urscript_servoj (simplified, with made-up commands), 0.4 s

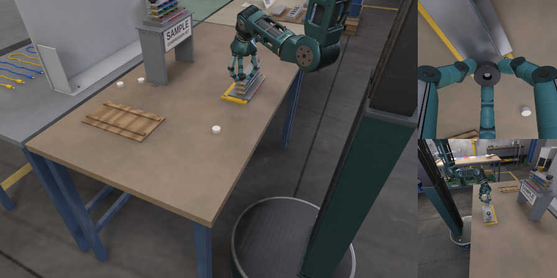R joints 29 -6 106 -21 -66 -147, 350 -188 902, 0 0 -100, -52 85 0, 32, tips 0 -24 153, 21 12 152, -21 12 153. Torso joints 828. Base. Camera -4 763 1442, 35 -67 -65, -89 -45 -2
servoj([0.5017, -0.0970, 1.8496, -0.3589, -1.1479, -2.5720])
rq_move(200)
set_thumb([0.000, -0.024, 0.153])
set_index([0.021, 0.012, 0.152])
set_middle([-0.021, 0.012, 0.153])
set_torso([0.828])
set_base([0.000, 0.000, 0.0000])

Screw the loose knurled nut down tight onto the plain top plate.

servoj([0.3939, 0.0526, 1.6880, -0.6998, -1.6692, -1.7120])
rq_move(232)
set_thumb([0.000, -0.015, 0.149])
set_index([0.011, 0.006, 0.148])
set_middle([-0.010, 0.006, 0.148])
